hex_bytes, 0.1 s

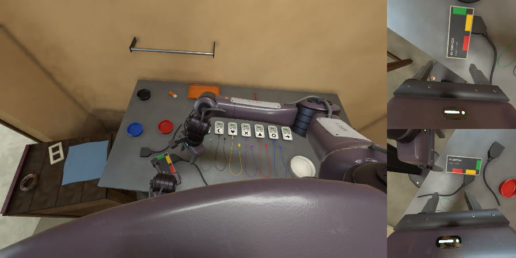R -27 656 247, -21 97 -14, -57 0 82, 64. L -117 741 151, -11 97 23, 91 1 42, 92. Base. Head -12 60. Camera 839, 0 87 50, 100 0 0

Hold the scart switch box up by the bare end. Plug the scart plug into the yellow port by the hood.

8008008008008008006B47E27BF78D8008008002A9800800800800800
